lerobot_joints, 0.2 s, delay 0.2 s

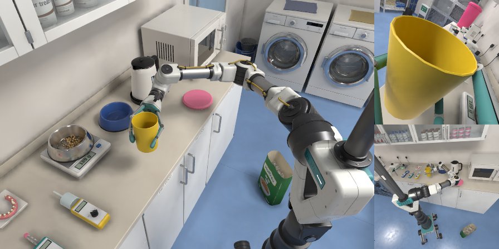R joints 49 76 -40 99 147 -57 22, 596 -254 1092, 33 91 -26, 94 -35 -2, 47, tips 0 -69 201, 11 6 199, 0 8 198. Torso joints 352. Base. Camera 440 419 1798, -4 -73 -68, -100 4 1
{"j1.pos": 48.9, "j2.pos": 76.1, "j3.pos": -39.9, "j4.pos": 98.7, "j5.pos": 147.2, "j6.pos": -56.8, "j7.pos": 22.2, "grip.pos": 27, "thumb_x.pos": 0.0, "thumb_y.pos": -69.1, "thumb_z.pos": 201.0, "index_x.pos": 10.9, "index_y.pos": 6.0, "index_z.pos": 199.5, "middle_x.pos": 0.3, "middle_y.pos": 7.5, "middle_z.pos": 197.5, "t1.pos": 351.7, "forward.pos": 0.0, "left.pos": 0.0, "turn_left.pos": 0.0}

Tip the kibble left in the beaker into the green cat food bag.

{"j1.pos": 48.7, "j2.pos": 76.5, "j3.pos": -39.8, "j4.pos": 98.5, "j5.pos": 147.7, "j6.pos": -57.2, "j7.pos": 21.8, "grip.pos": 18, "thumb_x.pos": 0.0, "thumb_y.pos": -51.6, "thumb_z.pos": 202.8, "index_x.pos": 9.2, "index_y.pos": -1.5, "index_z.pos": 198.0, "middle_x.pos": 7.0, "middle_y.pos": -8.6, "middle_z.pos": 192.8, "t1.pos": 351.8, "forward.pos": -70.8, "left.pos": -52.9, "turn_left.pos": -8.8}
